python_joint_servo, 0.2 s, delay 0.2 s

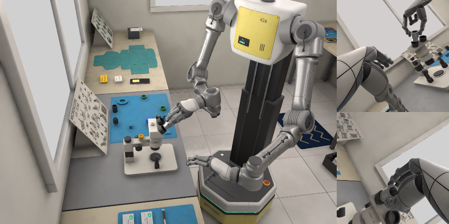R joints 17 9 -52 93 -59 -77 60, 609 -75 1028, 57 -43 -70, 79 5 61, 29, tips 15 26 134, 26 71 135, 7 72 135, -11 46 60. L joints 25 23 -8 63 112 -62 -92, 672 158 927, 30 -68 -67, -27 61 -75, 104, tips 9 10 133, 25 -112 135, 6 -113 135, -11 -113 131. Torso joints 918. Base. Camera 1396 696 1891, -57 -57 -59, -71 70 1
right.servo_j([0.293, 0.157, -0.908, 1.629, -1.033, -1.348, 1.044])
right.gripper.move(0.029)
right.move_thumb(0.015, 0.026, 0.134)
right.move_index(0.026, 0.071, 0.135)
right.move_middle(0.007, 0.072, 0.135)
right.move_ring(-0.011, 0.046, 0.060)
left.servo_j([0.435, 0.400, -0.135, 1.103, 1.957, -1.091, -1.606])
left.gripper.move(0.104)
left.move_thumb(0.009, 0.010, 0.133)
left.move_index(0.025, -0.112, 0.135)
left.move_middle(0.006, -0.113, 0.135)
left.move_ring(-0.011, -0.113, 0.131)
torso.move(0.918)
base.move(0.000, 0.000, 0.000)

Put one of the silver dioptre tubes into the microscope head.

right.servo_j([0.297, 0.155, -0.906, 1.617, -1.036, -1.348, 1.047])
right.gripper.move(0.015)
right.move_thumb(0.014, 0.047, 0.128)
right.move_index(0.024, 0.060, 0.132)
right.move_middle(0.006, 0.062, 0.131)
right.move_ring(-0.011, 0.046, 0.061)
left.move_middle(0.007, -0.113, 0.135)
